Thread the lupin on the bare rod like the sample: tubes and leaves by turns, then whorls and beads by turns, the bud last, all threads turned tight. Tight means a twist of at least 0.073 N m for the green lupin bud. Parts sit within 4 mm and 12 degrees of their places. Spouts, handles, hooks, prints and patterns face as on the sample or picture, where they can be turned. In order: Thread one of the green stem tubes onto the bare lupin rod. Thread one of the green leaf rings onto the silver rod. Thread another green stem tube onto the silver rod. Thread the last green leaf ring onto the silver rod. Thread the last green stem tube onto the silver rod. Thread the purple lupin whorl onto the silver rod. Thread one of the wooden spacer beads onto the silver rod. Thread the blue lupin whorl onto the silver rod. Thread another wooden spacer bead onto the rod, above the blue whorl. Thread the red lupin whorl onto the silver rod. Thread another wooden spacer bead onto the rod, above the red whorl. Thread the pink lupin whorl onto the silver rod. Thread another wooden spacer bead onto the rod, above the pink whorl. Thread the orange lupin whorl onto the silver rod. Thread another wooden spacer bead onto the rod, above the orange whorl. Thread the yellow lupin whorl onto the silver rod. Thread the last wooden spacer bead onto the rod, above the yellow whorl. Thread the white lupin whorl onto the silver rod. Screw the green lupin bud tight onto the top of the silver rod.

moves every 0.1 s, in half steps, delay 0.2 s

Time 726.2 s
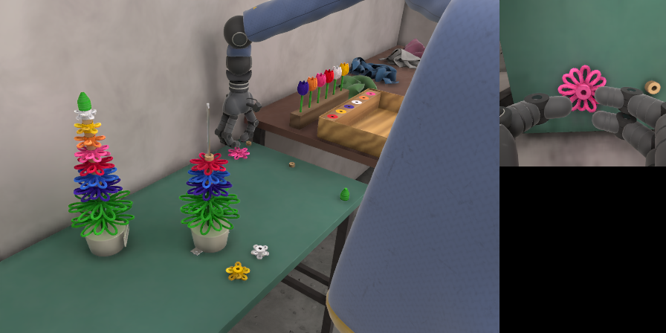C530 R494658567500600499431500428023t500477659i515522660m485522660e590525542

hold
R497508498
R495518496
R497524498
R496524499
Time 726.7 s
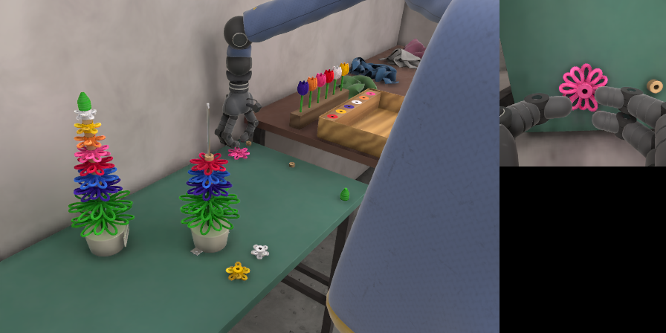C530 R494659567500600500431500428023t500477659i515522660m485522660e589526542

R498520499
R500512497
hold
hold
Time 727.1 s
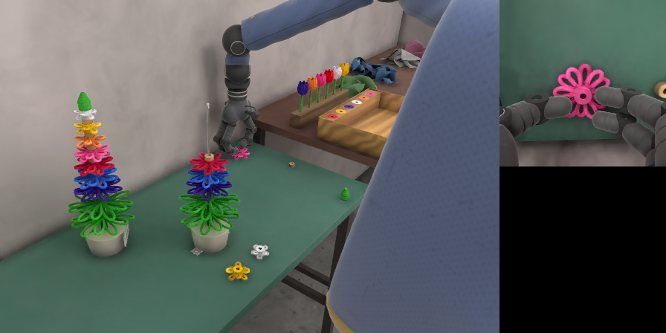C530 R493665568500600500431500428023t500477659i515522660m485522660e588529542

hold
Rt500504500i500495500m500495500
R501500498
Rt500504500i500501500m500495500
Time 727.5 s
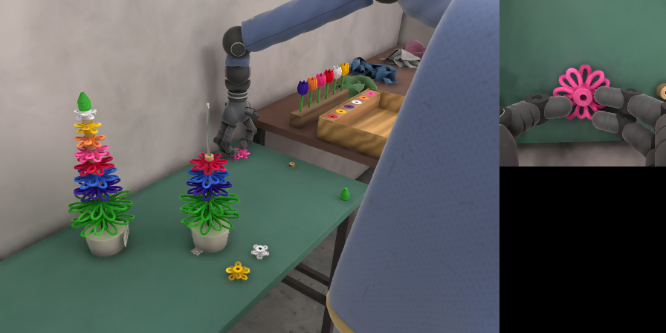C530 R493665567500600500431500428023t500477659i515522660m485522660e588530542

Rt500499500i500502500m500499500
Rt500500499i500499500m500498499
Rt500502499i500495499m500496498
R501498496t500504498i500495499m500495498
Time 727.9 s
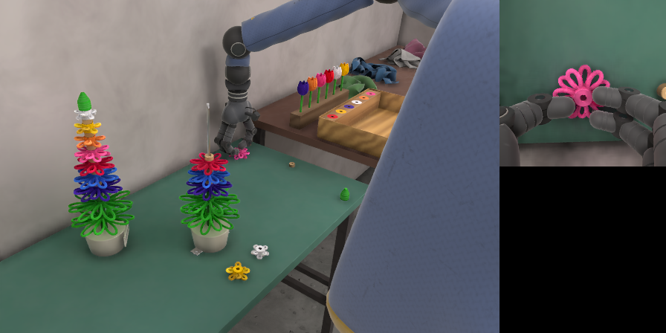C530 R493665568500600500431500428017t500480659i515520660m485519661e588530542

hold
Rt500505498i500496499
hold
hold
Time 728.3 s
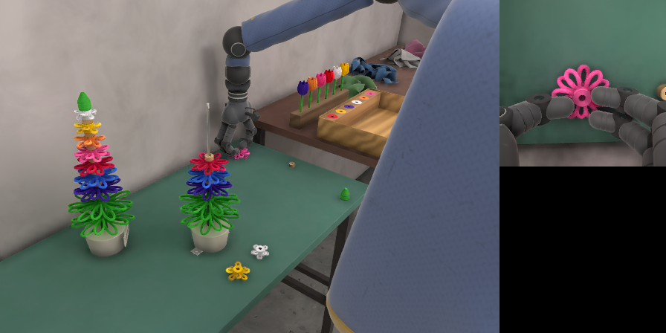C530 R493665567500600500431500428017t500479658i515518660m485518660e588530542

hold
hold
hold
hold
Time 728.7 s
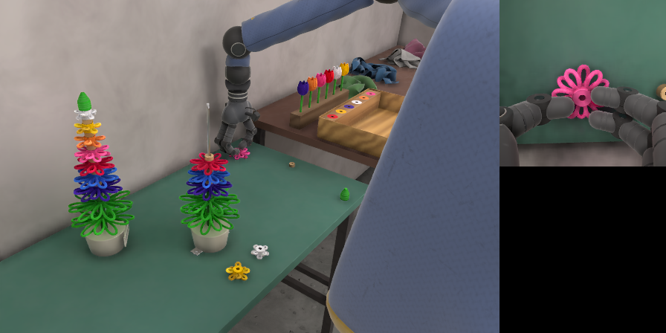C530 R493665567500600500431500428016t500479658i515518660m485518660e588530542

hold
Rm500494497
hold
hold
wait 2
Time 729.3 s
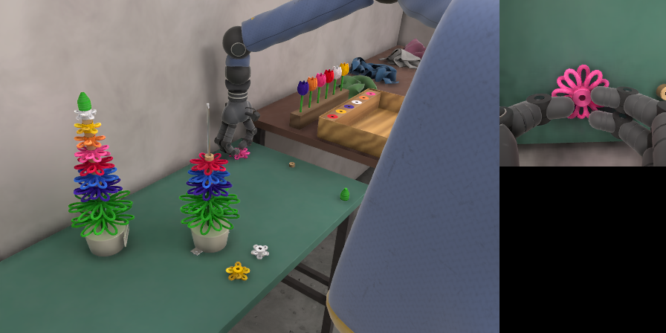C530 R493665567500600500431500428016t500479658i515518660m485518660e588530542

hold
hold
R501498498
R501496498
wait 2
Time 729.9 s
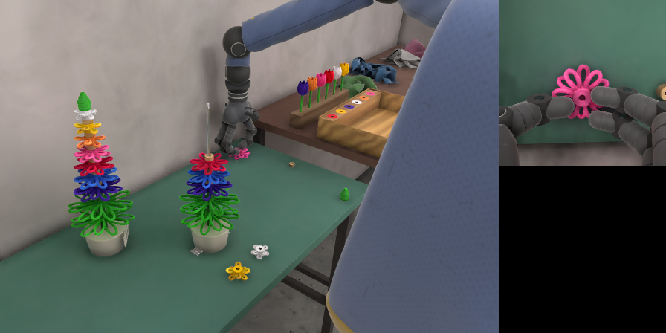C530 R494665567500600500431500428016t500479659i515518660m485518660e588530542

R498494499
R498486499
R501472496
R500448487e502472497
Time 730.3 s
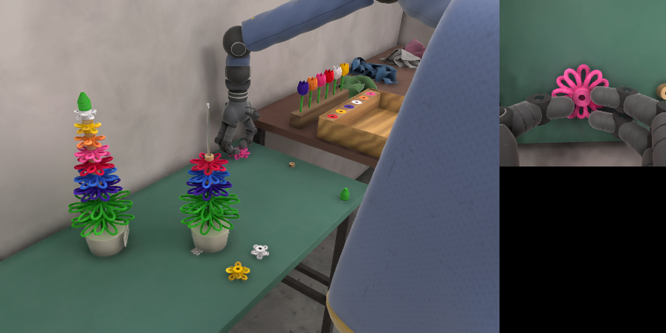C530 R493665568500600500431500428016t500479659i515518660m485518660e588530542

R498424476e506456495
R499410459e512452494
R500406447e515452494
R498408438e513454493
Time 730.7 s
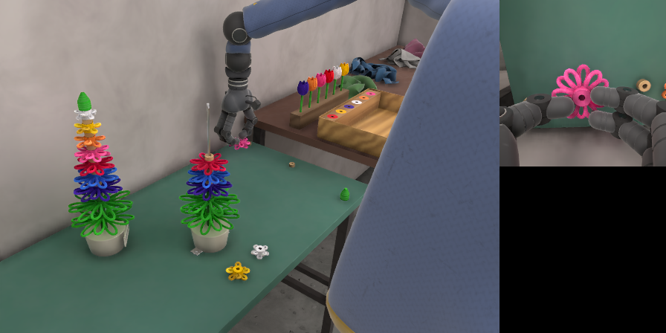C530 R493652564500600500431500428016t500479659i515518660m485518660e590523542

R497410432e510452490
R498414428e509454489
R499414426e509456489
R499416423e504458488
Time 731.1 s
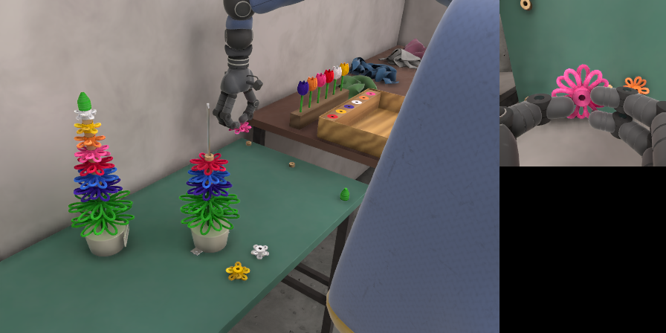C530 R494633551499600501431500428016t500479659i515518660m485518660e595511540

R497418422498498499500e501458486
R497420419e496454482
R497420419498496499500e492430471
R496420416498494499500e494426468
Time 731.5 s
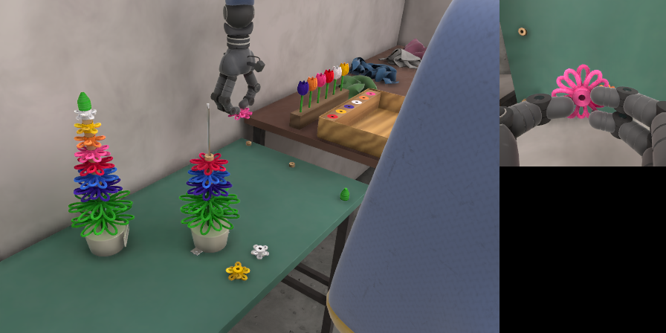C530 R494615534499600501431500427016t500479659i515518660m485518660e598500537

R496422416e494444472
R496426416498496499500e492452474
R495426415498496499500e491430460
R494426412498496499500e489428456
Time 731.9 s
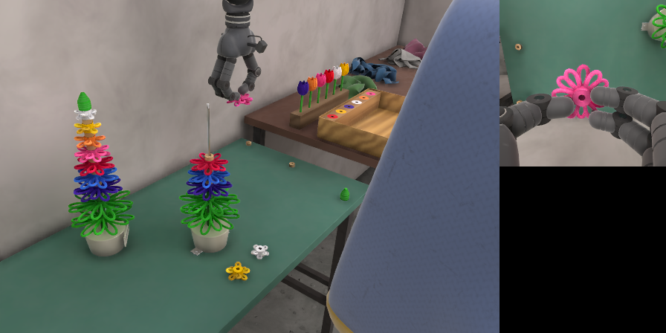C530 R494599517499600501433500425016t500479659i515518660m485518660e598485531

R492428408498496499500e488446463
R491434407498496499500e486462472
R489440406498494499500e481466473
R482452403e471472472
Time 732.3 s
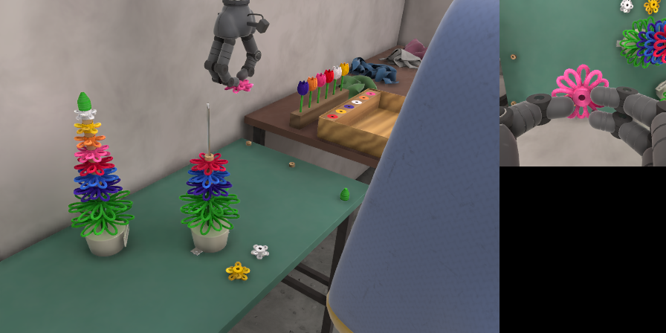C530 R493583498500600501436501423016t500479659i515518660m485518660e596470522

R474462396497496500500e459476471
R465470395498494499500e448480470
R458472400498494499500e440484469
R457482409e442490470
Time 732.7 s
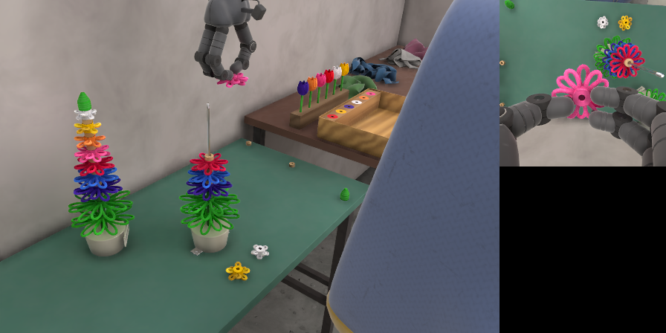C530 R489574477500600501439501421016t500479659i515518660m485518660e590462515

R463490421497498500500e447496474
R473498444
R484500465499498502500
R492500484
